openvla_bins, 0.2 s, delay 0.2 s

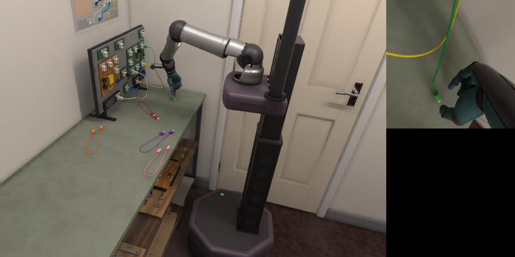R -120 -221 1794, 15 99 6, 17 -9 98, 21, tips 15 22 124, 15 72 125, 7 44 74, -10 40 66, -21 39 60. Base. Camera 1667, 7 -84 -53

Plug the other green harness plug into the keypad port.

124 135 131 128 129 126 57 128 128 128 128 128 128 128 128 128 128 128 128 128 128 128 128 128 128
